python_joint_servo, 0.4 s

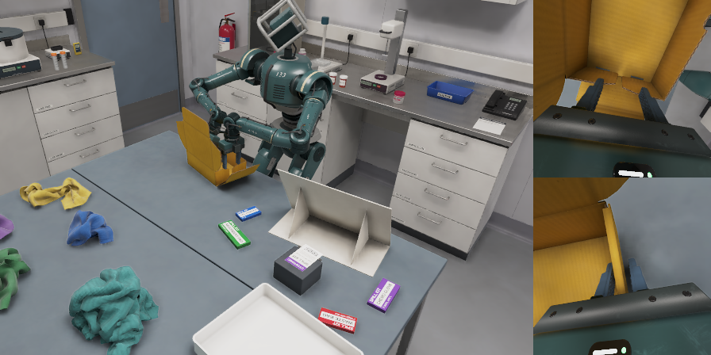R joints 61 38 -90 115 30 -82 82, 452 -125 31, 51 -5 -86, 0 -100 6, 24. L joints 65 33 -73 102 70 -96 -25, 441 118 88, 1 -1 -100, -100 -1 -1, 63. Torso joints 401. Base. Camera 1399 1440 1028, -56 -64 -53, -76 64 4
right.servo_j([1.064, 0.658, -1.577, 2.013, 0.531, -1.436, 1.437])
right.gripper.move(0.024)
left.servo_j([1.132, 0.579, -1.274, 1.784, 1.226, -1.676, -0.431])
left.gripper.move(0.063)
torso.move(0.401)
base.move(0.000, 0.000, 0.000)

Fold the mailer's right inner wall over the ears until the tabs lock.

right.servo_j([1.145, 0.643, -1.467, 1.959, 0.878, -1.510, 1.298])
left.servo_j([1.122, 0.575, -1.282, 1.759, 1.223, -1.667, -0.442])
left.gripper.move(0.064)
torso.move(0.400)
